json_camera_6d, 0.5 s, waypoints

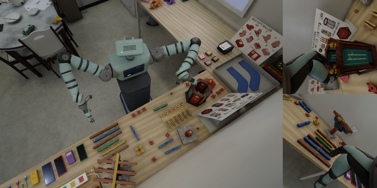R -405 179 1157, 4 44 90, 39 82 -42, 81, tips 13 -10 103, 18 89 104, 3 90 105. L 440 -96 1201, 36 -1 93, -82 -48 31, 12, tips 12 -22 104, 13 -57 105, 5 -37 63. Base. Camera 2052, -4 -44 -90
{"right": {"position": [-0.405, 0.179, 1.157], "rotation": [0.921, -0.365, 0.135, 0.387, 0.820, -0.421], "gripper": 0.081, "thumb": [0.013, -0.010, 0.103], "index": [0.018, 0.089, 0.104], "middle": [0.003, 0.090, 0.105]}, "left": {"position": [0.440, -0.096, 1.201], "rotation": [-0.446, 0.877, 0.181, -0.820, -0.481, 0.311], "gripper": 0.012, "thumb": [0.012, -0.022, 0.104], "index": [0.013, -0.057, 0.105], "middle": [0.005, -0.037, 0.063]}, "base": [0.000, 0.000, 0.000]}

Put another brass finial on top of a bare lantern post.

{"right": {"position": [-0.405, 0.179, 1.157], "rotation": [0.921, -0.365, 0.135, 0.387, 0.820, -0.422], "gripper": 0.081, "thumb": [0.013, -0.010, 0.103], "index": [0.018, 0.089, 0.104], "middle": [0.003, 0.090, 0.105]}, "left": {"position": [0.439, -0.107, 1.179], "rotation": [-0.446, 0.877, 0.181, -0.820, -0.481, 0.312], "gripper": 0.011, "thumb": [0.012, -0.022, 0.104], "index": [0.013, -0.056, 0.105], "middle": [0.005, -0.037, 0.063]}, "base": [0.000, 0.000, 0.001]}
